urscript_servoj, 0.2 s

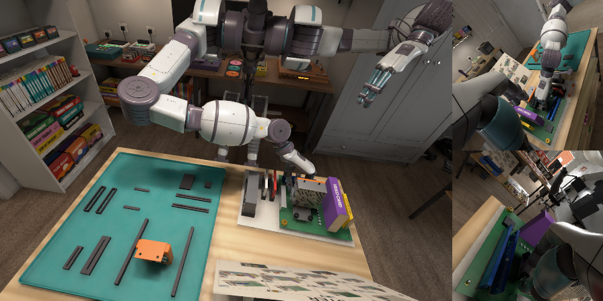R joints 100 16 -103 116 36 -51 33, 516 244 60, 28 2 -96, 17 98 7, 1, tips 22 43 153, 24 73 155, 9 56 79. L joints 121 119 -71 139 118 -74 -17, 330 429 385, 0 0 -100, -77 64 0, 119, tips 21 12 152, 34 -127 155, 9 -129 155. Torso joints 480. Base. Camera 1056 16 694, -74 -7 -67, -15 99 7
servoj([1.7479, 0.2761, -1.7982, 2.0179, 0.6276, -0.8928, 0.5799]) # right
rq_move(253) # right
set_thumb([0.022, 0.043, 0.153]) # right
set_index([0.024, 0.073, 0.155]) # right
set_middle([0.009, 0.056, 0.079]) # right
servoj([2.1052, 2.0708, -1.2407, 2.4240, 2.0657, -1.2864, -0.2966]) # left
rq_move(0) # left
set_thumb([0.021, 0.012, 0.152]) # left
set_index([0.034, -0.127, 0.155]) # left
set_middle([0.009, -0.129, 0.155]) # left
set_torso([0.480])
set_base([0.000, 0.000, 0.0000])

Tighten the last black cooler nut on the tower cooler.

servoj([1.7210, 0.2595, -1.7790, 2.0258, 0.5766, -0.9883, 0.6588]) # right
rq_move(254) # right
set_thumb([0.027, 0.063, 0.146]) # right
set_index([0.026, 0.057, 0.149]) # right
servoj([2.1054, 2.0710, -1.2411, 2.4232, 2.0660, -1.2865, -0.2977]) # left
set_thumb([0.022, 0.012, 0.153]) # left
set_index([0.034, -0.128, 0.155]) # left
set_base([0.000, 0.000, -0.0002])
